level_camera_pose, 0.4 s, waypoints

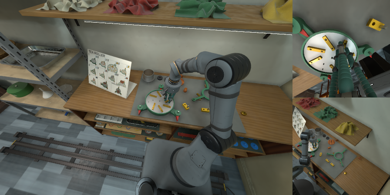R 168 619 431, 1 100 0, 100 -1 -8, 24. Base. Camera 675, 0 81 59, 100 0 0
R542655358501600500600499492024 B500500500

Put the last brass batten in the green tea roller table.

R542653358501600500600499492026
